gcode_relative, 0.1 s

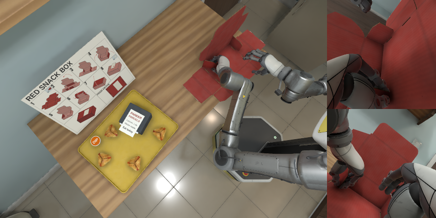R 467 -65 94, 56 -2 -83, 83 -3 56, 75, tips 11 5 134, 25 96 135, 7 97 135, -11 97 131. L 601 37 21, 44 6 -90, -41 90 -14, 0, tips 18 -45 132, 25 -60 135, 6 -60 134, -12 -59 131. Base. Camera 460 567 939, 18 -18 -97, -71 -71 0

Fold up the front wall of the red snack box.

T1 G91 G1 X-14.4 Y5.8 Z-13.4 A-0.1 B-2.3 C0.8 S75.3
T2 G91 G1 X-0.1 Y0.0 Z-4.3
